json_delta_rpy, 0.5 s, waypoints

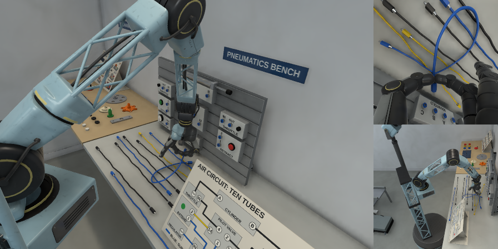R 667 -204 98, 6 3 -100, -9 100 3, 0, tips 0 -15 158, 30 99 175, 0 6 161, -30 97 175. Base. Camera -202 -471 769, 84 25 -49, 31 -95 5

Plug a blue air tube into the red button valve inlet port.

{"arm": {"position": {"x": -34.5, "y": -83.3, "z": 60.4}, "rotation": {"roll": -0.7, "pitch": -8.0, "yaw": -33.8}, "thumb": {"thumb_x": 0.0, "thumb_y": 17.5, "thumb_z": -11.5}, "index": {"index_x": 0.0, "index_y": -2.0, "index_z": 0.5}, "middle": {"middle_x": 0.0, "middle_y": -28.0, "middle_z": -22.0}, "ring": {"ring_x": 0.0, "ring_y": -1.8, "ring_z": 0.9}}, "base": {"forward": -0.1, "left": 0.0, "turn_left": 0.0}}
